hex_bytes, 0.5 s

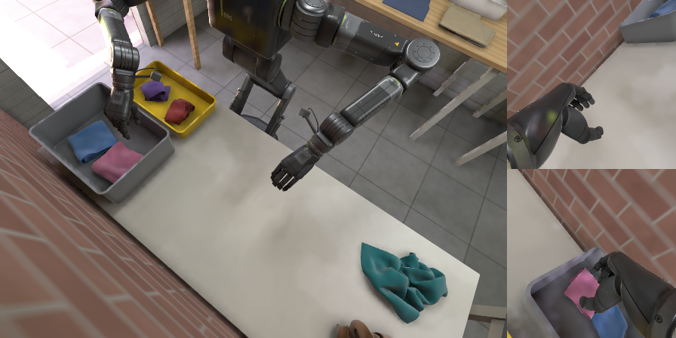R -357 714 470, -3 99 -14, -22 -14 -97, 34, tips 15 13 124, 15 80 125, 6 43 74, -10 40 66, -21 39 59. L 147 720 317, -16 98 -12, 79 20 58, 50, tips 15 -15 124, 21 -79 125, 4 -80 126, -13 -79 121, -27 -82 109. Base. Camera 892, 6 90 42, 100 -7 0

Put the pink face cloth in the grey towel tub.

784946AE89728335059A27FE7DB80080081D8008008008008008008008008008008007FA8038008008007B1800800800800800800800800800800800800800800800800800800
